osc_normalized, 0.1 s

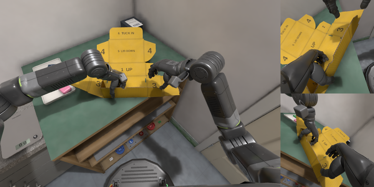R 443 -95 947, 11 23 -97, 80 56 22, 52, tips 15 14 124, 21 80 125, 4 80 125, -13 81 121, -28 83 110. L 461 82 865, -18 11 -98, -84 50 21, 61, tips 15 -9 124, 21 -84 125, 4 -86 125, -13 -86 122, -27 -84 111. Base. Head -2 52. Camera 85 -16 1365, 58 -1 -82, -4 -100 -1

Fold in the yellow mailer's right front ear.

[-0.015, -0.013, -0.043, 0.022, -0.007, -0.069, -0.09, 0.000, 0.000, 0.000, 0.000, 0.000, 0.000, 0.000, 0.000, 0.000, 0.000, 0.000, 0.000, 0.000, 0.000, 0.000, 0.000, 0.000, 0.000, 0.000, 0.000, 0.000, -0.27, 0.000, 0.000, 0.000, 0.000, 0.000, 0.000, -0.004, 0.008, 0.001, 0.000, 0.000, 0.000, 0.003, 0.012, 0.002, 0.000, 0.000, 0.000, 0.000, 0.000]
